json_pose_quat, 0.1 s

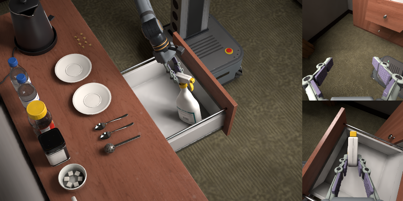R 523 -496 251, 50 21 -84, 40 -92 1, 23. L 476 290 291, 45 -58 -68, -81 -59 -2, 106. Camera 1393 -1098 1615, -50 27 -82, 50 87 -1
{"right": {"position": [0.523, -0.496, 0.251], "rotation": [0.055, -0.938, -0.197, -0.280], "gripper": 0.023}, "left": {"position": [0.476, 0.290, 0.291], "rotation": [0.172, 0.815, -0.419, 0.362], "gripper": 0.106}}

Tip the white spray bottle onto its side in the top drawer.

{"right": {"position": [0.508, -0.507, 0.249], "rotation": [0.062, -0.946, -0.102, -0.300], "gripper": 0.000}, "left": {"position": [0.475, 0.290, 0.290], "rotation": [0.171, 0.815, -0.419, 0.362]}}
